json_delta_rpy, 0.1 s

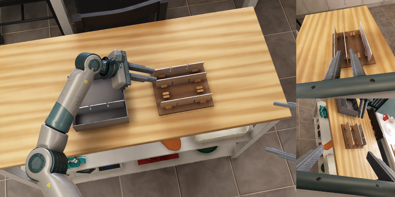R 467 -252 1131, 49 56 -67, 87 -26 42, 128. L 752 82 979, 4 -79 -61, -100 -5 1, 24. Base. Camera 222 156 2109, 36 -4 -93, -12 -99 0

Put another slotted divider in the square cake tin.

{"left": {"position": {"x": 7.5, "y": -22.6, "z": -1.5}, "rotation": {"roll": -0.8, "pitch": 0.0, "yaw": 0.4}}}
